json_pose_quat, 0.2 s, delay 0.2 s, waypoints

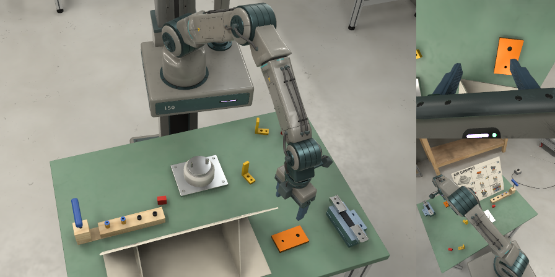R 633 203 99, -1 0 -100, 92 38 -1, 78. Base. Camera 1357 -196 1292, -63 14 -76, 19 98 3
{"arm": {"position": [0.633, 0.203, 0.099], "rotation": [0.007, -0.555, -0.832, 0.002], "gripper": 0.078}, "base": [0.000, 0.000, 0.000]}

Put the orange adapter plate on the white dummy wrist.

{"arm": {"position": [0.687, 0.199, 0.071], "rotation": [0.008, -0.649, -0.761, -0.003]}, "base": [0.000, 0.000, -0.001]}
